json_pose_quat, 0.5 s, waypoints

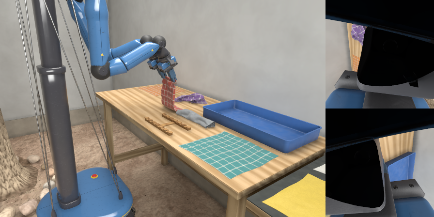R 467 -244 203, 47 4 -88, 88 -2 47, 2. L 466 -145 203, 48 -4 -87, -87 0 -49, 4. Base. Camera -301 -1316 478, 52 79 -32, 84 -54 1
{"right": {"position": [0.467, -0.244, 0.203], "rotation": [0.156, 0.689, 0.683, 0.187], "gripper": 0.002}, "left": {"position": [0.466, -0.145, 0.203], "rotation": [0.164, -0.681, 0.688, -0.191], "gripper": 0.004}, "base": [0.000, 0.000, 0.000]}

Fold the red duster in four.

{"right": {"position": [0.437, -0.245, 0.174], "rotation": [0.152, 0.689, 0.685, 0.179], "gripper": 0.000}, "left": {"position": [0.436, -0.145, 0.176], "rotation": [0.155, -0.684, 0.690, -0.181], "gripper": 0.000}}
